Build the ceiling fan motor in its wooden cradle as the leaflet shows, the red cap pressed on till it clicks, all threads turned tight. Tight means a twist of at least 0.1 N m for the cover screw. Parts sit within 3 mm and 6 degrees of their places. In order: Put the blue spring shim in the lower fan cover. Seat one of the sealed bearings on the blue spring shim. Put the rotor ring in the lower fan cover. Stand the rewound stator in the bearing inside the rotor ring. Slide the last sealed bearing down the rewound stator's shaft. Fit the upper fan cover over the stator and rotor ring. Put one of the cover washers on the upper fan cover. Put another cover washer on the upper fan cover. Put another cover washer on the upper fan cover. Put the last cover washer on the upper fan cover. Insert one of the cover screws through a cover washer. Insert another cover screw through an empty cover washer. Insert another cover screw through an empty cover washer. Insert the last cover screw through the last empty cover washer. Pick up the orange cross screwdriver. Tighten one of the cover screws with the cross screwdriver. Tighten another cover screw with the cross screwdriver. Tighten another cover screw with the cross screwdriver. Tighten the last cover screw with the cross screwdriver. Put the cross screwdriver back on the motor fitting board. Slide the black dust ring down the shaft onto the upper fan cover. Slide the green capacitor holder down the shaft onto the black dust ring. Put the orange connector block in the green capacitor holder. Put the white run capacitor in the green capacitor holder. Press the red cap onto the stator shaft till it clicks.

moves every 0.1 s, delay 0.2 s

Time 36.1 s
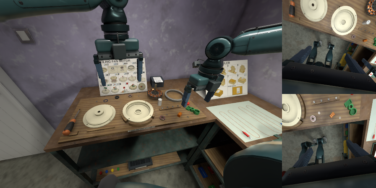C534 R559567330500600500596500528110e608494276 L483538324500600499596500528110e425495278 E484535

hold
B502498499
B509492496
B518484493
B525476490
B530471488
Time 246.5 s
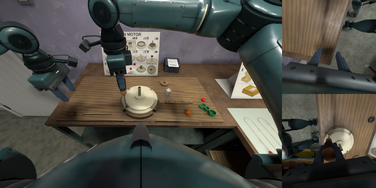C548 R481563321501600499492501600029e555511310 L424575317501600500500500400046e371518264 E500548

R498503501501560501500
R499503501501560501500e501487494
R499503501501560501500
R499503501501561501500e500486493
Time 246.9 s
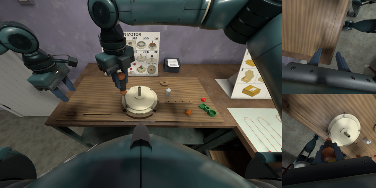C548 R481563321501600499572500569029e554506308 L424575317501600500500500400046e371518264 E500548

R498503501501560501500
R498503501501560501500e497485492
R498503501501560501500
R499503501501560501500e496484490
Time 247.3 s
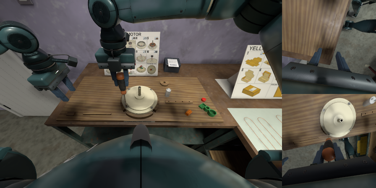C548 R481563321501600499599499489029e554500305 L424575317501600500500500400046e371518264 E500548

R499503500501561501500
R499503500500556501500e494484489
R498503500500535501500
R498503500500514501500
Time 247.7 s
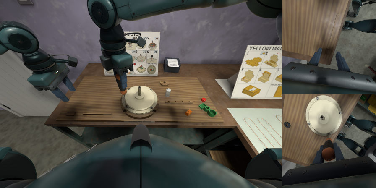C548 R481563321501600500554500416029e552494301 L424575317501600500500500400046e371518264 E500548

hold
R499503500500501501500
R499502500
R499497500
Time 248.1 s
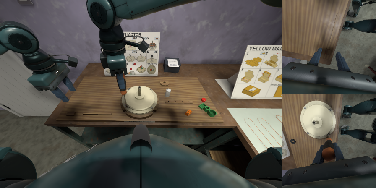C548 R481564321501600500526500403029e550491299 L424575317501600500500500400046e371518264 E500548

R499492500500496501500
R499491500500477501500
R501496500501456501500
R501500501500446500500e506514510
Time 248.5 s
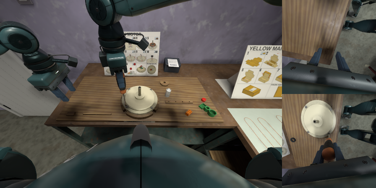C548 R480561321500600500532500405029e551490299 L424575317501600500500500400046e371518263 E500548

R500500501500444500500
R500500500500444500500
R500500500501443500500e504514508
R500500500501443500500
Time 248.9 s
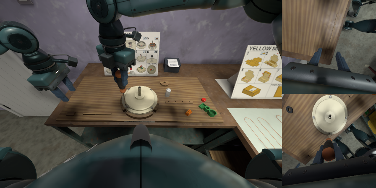C548 R480561321500600500590500456029e553496303 L424575317501600500500500400046e371518263 E500548

R500500500500443500500e502512506
R501500500500443500500
R500500500501444500500
R500500500501444500500e501512506
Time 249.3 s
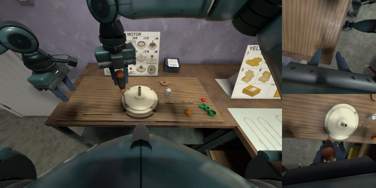C548 R481561321500600500592500539029e555502306 L424575317501600500500500400046e371518263 E500548

R500500500500443500500
R500500500500443500500e500510504
R500500500500443500500
R501500500501444500500
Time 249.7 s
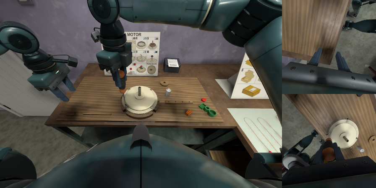C548 R480561321500600500532501595029e555508309 L424575317501600500500500400046e371518263 E500548

R500500500501443500500e500509503
R500500500501443500500
R500500500500443500500
R501500500500443500500e499509503
